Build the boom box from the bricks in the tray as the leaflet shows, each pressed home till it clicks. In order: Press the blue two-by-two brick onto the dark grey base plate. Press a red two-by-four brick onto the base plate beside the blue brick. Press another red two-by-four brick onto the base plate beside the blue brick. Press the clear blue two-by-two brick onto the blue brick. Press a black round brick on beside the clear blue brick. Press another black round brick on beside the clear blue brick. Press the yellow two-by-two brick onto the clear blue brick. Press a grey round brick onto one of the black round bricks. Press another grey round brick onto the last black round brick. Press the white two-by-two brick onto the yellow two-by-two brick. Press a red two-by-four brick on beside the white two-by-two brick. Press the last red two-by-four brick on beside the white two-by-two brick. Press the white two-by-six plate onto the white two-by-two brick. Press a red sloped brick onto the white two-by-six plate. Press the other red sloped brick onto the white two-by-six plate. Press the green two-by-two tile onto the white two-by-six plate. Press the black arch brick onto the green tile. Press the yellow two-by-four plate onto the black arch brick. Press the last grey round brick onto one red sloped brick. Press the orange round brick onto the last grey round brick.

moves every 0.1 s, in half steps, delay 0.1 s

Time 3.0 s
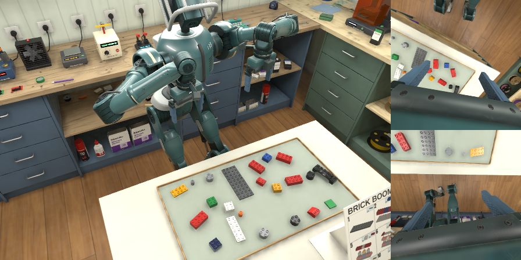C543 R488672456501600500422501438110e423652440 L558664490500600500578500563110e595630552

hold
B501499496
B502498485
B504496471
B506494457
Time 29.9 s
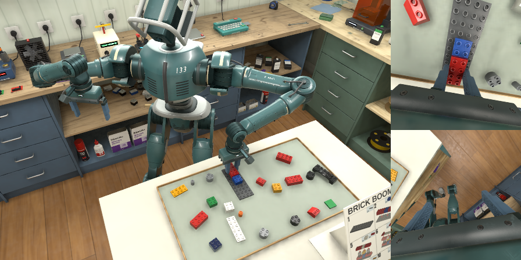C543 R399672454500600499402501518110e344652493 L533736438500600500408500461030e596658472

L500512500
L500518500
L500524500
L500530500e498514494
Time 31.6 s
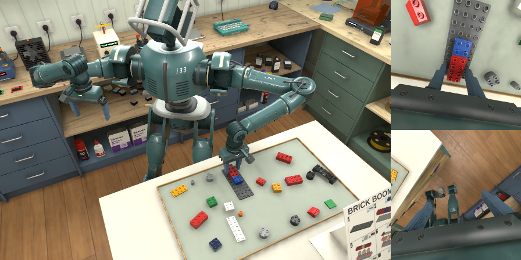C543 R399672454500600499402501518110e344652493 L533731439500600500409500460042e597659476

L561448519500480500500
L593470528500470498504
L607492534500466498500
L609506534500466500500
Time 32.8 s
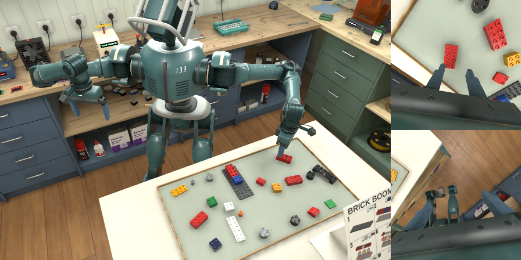C543 R399672454500600499402501518110e344652493 L590727457500600500450500414046e598674532

L512514504500494500500
hold
hold
hold
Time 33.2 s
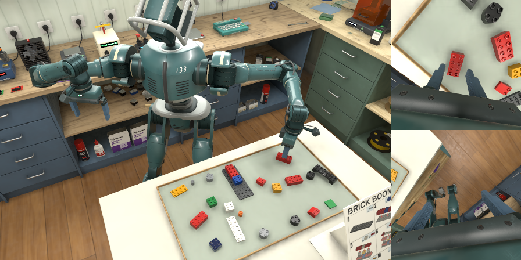C543 R399672454500600499402501518110e344652493 L592729458500600500453500412046e598674532

L498514500
L498530502
L500534502
L498532502
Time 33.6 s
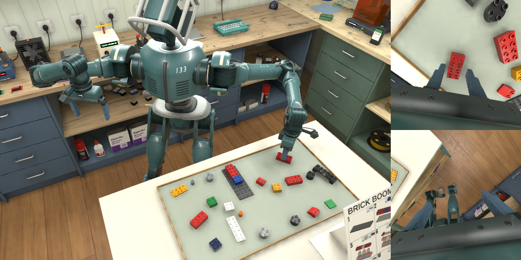C543 R399672454500600499402501518110e344652493 L592734458500600500453500412046e598674532

L498524502
L500516502500500500475e498508500
L500510502
hold
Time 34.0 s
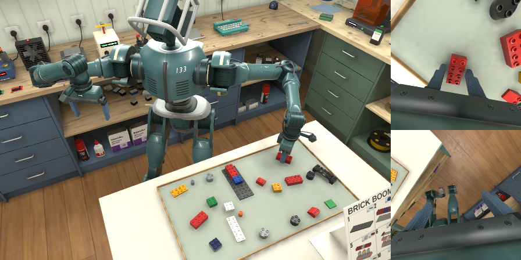C543 R399672454500600499402501518110e344652493 L592739458500600500453500412035e598675532

hold
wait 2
L498498498
L494484496
L488472490
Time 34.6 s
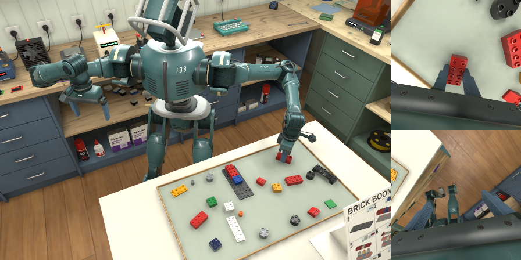C543 R399672454500600499402501518110e344652493 L591738458500600500453500412030e598675532

L469470473500508500500
L450474456500518500500
L432478441500526500500e521488421
L421482433500530500500e520484403
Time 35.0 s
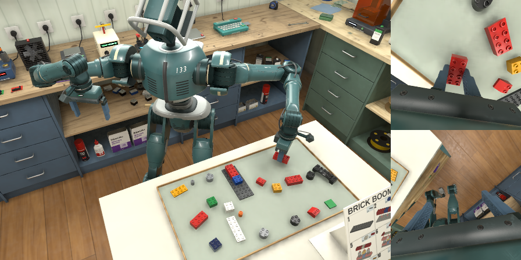C543 R399672454500600499402501518110e344652493 L583732451500600500445500417030e601672521

L417486429500532500500
L417486429500532502500
L417486429500532502500
L417486429500532500500
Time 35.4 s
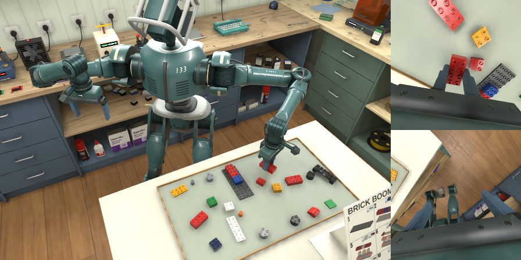C543 R399672454500600499402500518110e344652493 L565728435500600500426500433030e603664495

L421488433500532500500
L426492439500528502500
L438502447498524502500
L452514458498520500500
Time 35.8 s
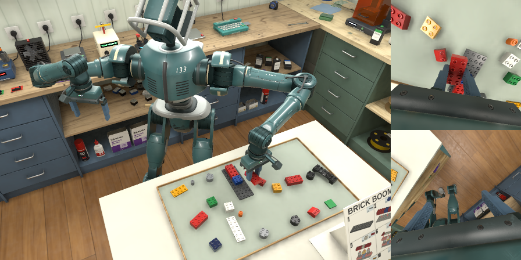C543 R399672454500600499402500518110e344652493 L548726420500600501413501451030e596656472

L473524477500514500500e480490461
L490526492500510502500e491494484
L498518498
L500506500498502500500
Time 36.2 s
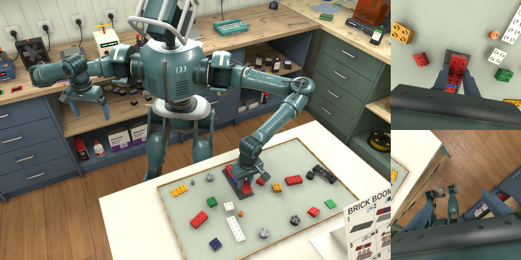C543 R399672454500600499402501518110e344652493 L542731416500600501408500460030e593655467

hold
hold
hold
L500502502
L500508502
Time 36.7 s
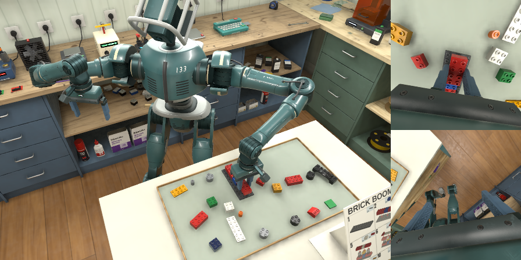C543 R399672454500600499402501518110e344652493 L542732416500600500408500461030e593655467

L500514502
L500516502
L500516502
L500512502
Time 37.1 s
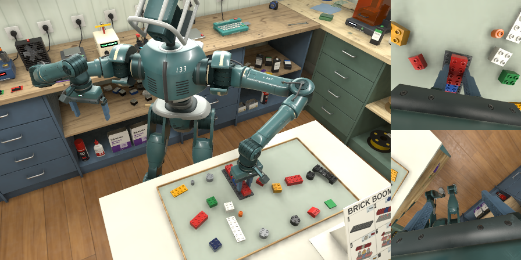C543 R399672454500600499402501518110e344652493 L542735416500600500408500461030e593656466

L500508500
L500512500
L500518500
L500524500
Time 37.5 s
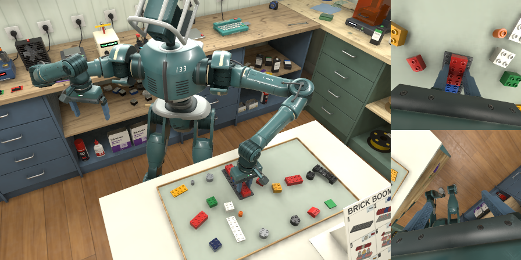C543 R399672455501600499402501518110e344651493 L542736416500600500408500461030e592656466

L500530500
hold
hold
hold
L500514500
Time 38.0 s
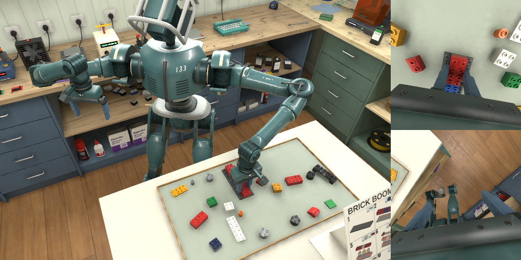C543 R399672455501600499402501518110e344652493 L542737416500600499408500461030e592656466

L500502500502500500514
L500500500502500500512
hold
hold
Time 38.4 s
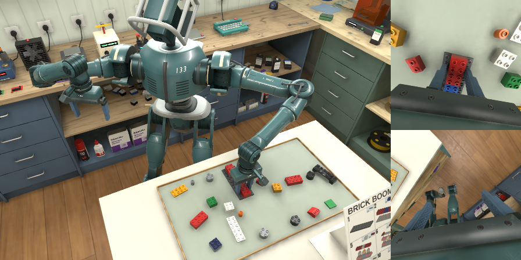C543 R399673454500600500402501518110e344652493 L542737416501600500408501461042e592657466

L500496500
L500480500
L498462498
L494444490500498500500
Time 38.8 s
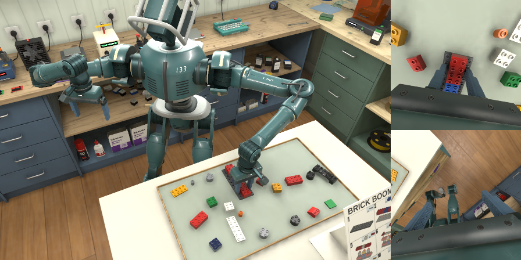C543 R399672454500600499402501518110e344652493 L542734416500600500408500461042e593656466

L487434473500496500500
L470448443500492500500e466468455
L453470414500490500504
L446492398500488500500
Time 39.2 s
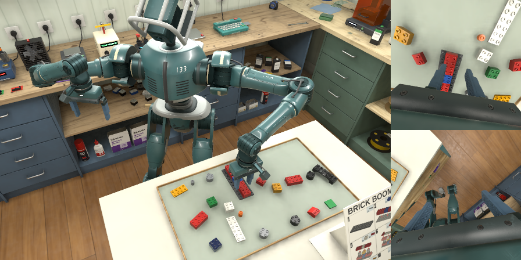C543 R399673454500600499402500518110e344652493 L537722407500600500410500457042e586650457

L444508398500488500500
L444514398500488500500
L444514398500488500500
L446514402498488500500
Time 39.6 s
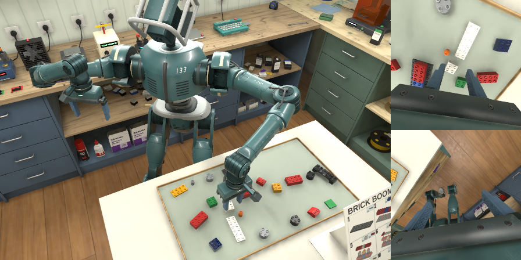C543 R399672454500600499402500518110e344652493 L525723384500600501414501449046e566651440

L452516408498490500500
L459516420498492500500
L467518437498492500500
L480522457498494500500
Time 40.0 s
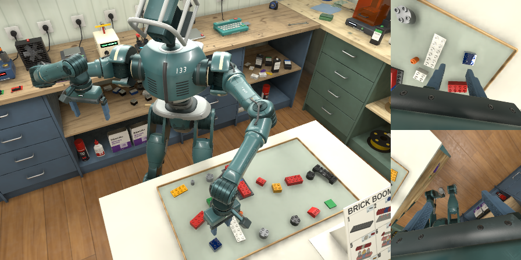C543 R399672454500600499402500518110e344652493 L515726365500600501418501442046e544657431

L489524476498496500500
L496516490
hold
hold
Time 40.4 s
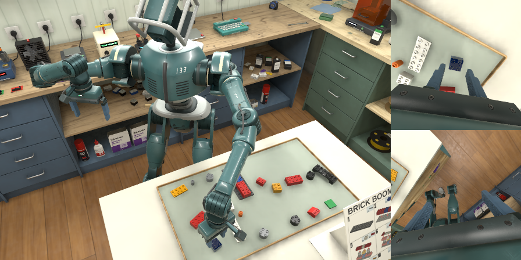C543 R399672454500600499402500518110e344652493 L512730361500600501420500440046e539661429

L502500498
hold
hold
L498516500
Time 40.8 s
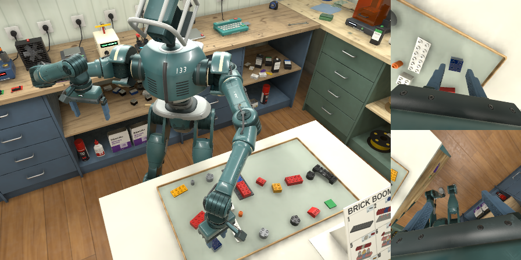C543 R399672454500600499402501518110e344652493 L513730361500600500420500440046e539661429

L498532502
L500536502
L502534500
L500526500
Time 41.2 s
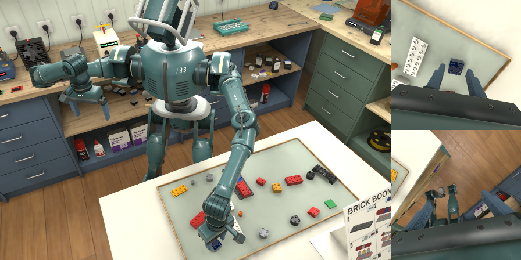C543 R399672454500600499402501518110e344652493 L512736361500600500420500440046e537665429

L498518502500500500475
L500510500
hold
hold
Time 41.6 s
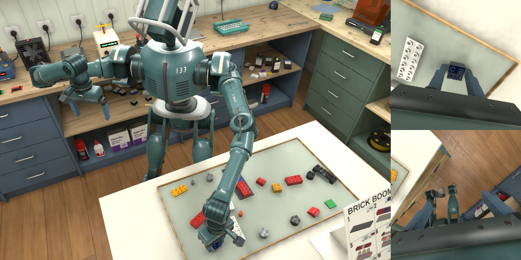C543 R399672454500600499402501518110e344652493 L512739361500600500420500440033e537666429

hold
hold
L500496502
L502484508
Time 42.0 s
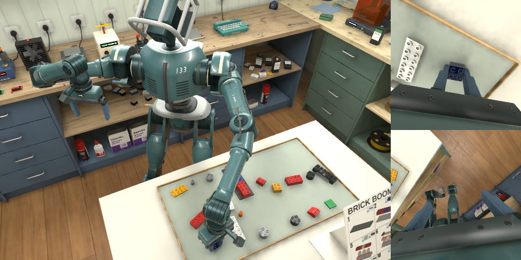C543 R399672454500600499402501518110e344652493 L512739361500600500420500440031e537666429

L507472516
L518470541500504500500
L527474567500508500500e593450528
L534480589502508500500
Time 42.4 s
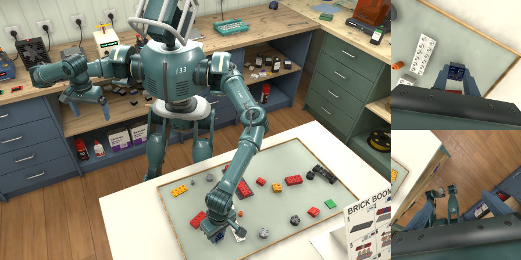C543 R399672454501600500402501518110e344652493 L516733370500600499418500443031e551658433

L540484604502510500500
L544486610502512500500
L541486612502512500500
L541488612502510500500
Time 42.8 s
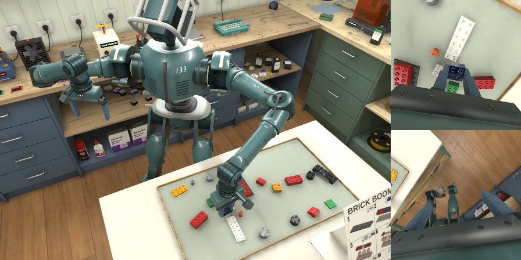C543 R399673454501600500402501518110e344652493 L525730393500600499414500450031e574652445

L544490610502510500500
L542492604502510500500
L538496598502510500500
L533500583502510498500e547510566
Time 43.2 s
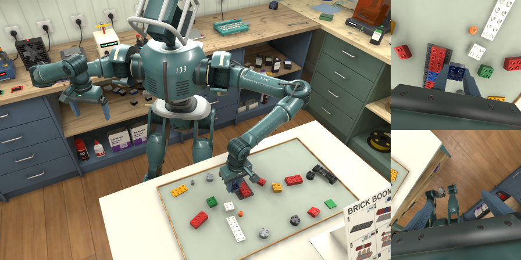C543 R399672454501600500402501518110e344652493 L533728416500600499410499456031e590653462

L527506569502508498500e536510556
L516514545502504500500
L509522524502504500500
L506516510
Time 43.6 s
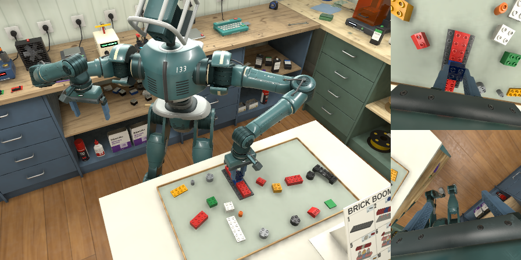C543 R399672454500600499402501518110e344652493 L537731427500600500408500461031e595656470

hold
hold
hold
L500516500500498500500
L498528500
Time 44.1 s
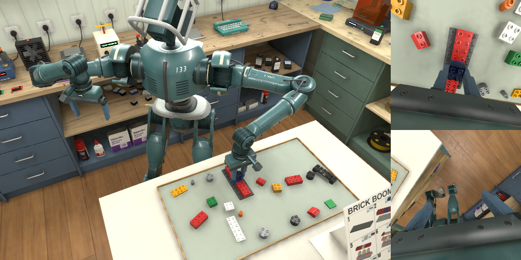C543 R399672454500600499402501518110e344652493 L538732427500600500408500461031e595656470

L500522500
hold
hold
hold
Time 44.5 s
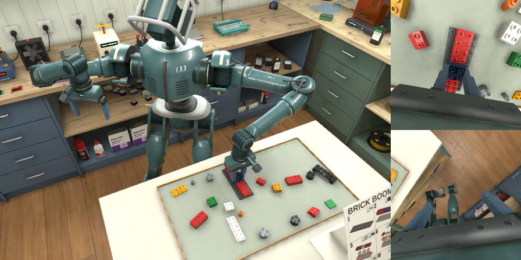C543 R399673455500600499402501518110e344652493 L537733427500600500408500460031e595656470

L500508500
L500502500500500500514
L500500500500500500512
hold
hold
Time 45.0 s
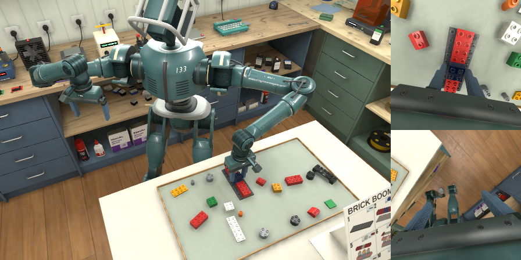C543 R399672454500600499402501518110e344652493 L537733427500600500408500460043e595656470

L500496500
L500480500
L502460498
L510442488
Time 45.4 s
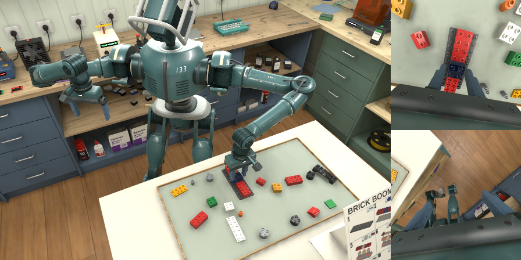C543 R399672454500600499402501518110e344652493 L538729427500600500408500460043e595656471

L525434475500502500500
L550452452500504500500
L575480431500504500504
L585502421500504500500
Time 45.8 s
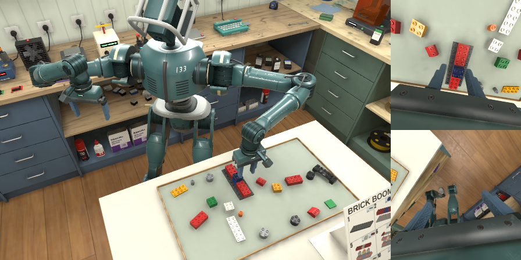C543 R399672454500600499402501518110e344652493 L548719417500600500407500462047e597655474

L587514417500504498500
L587520417500504498500
L585522419500506500500
L583522421498506500500e476492459
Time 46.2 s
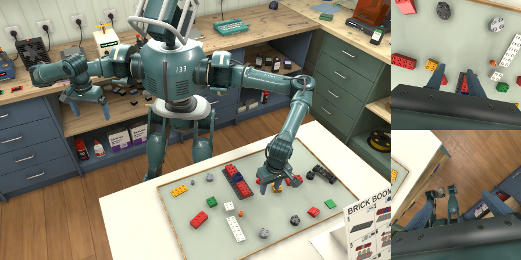C543 R399672454500600499402501518110e344652493 L568722399499600501406500465047e594655468

L579520427498504498500
L567518437498504498500
L552520450
L536524463498502498500
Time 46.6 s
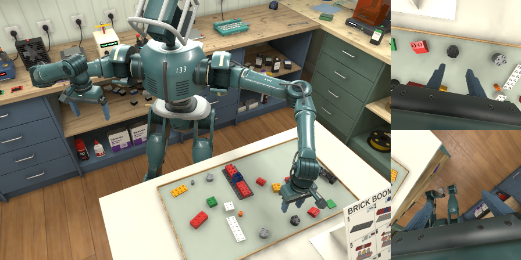C543 R399672454500600499402501518110e344652493 L582726386499600501405500468047e587655458

L521524479
L508516490
hold
hold
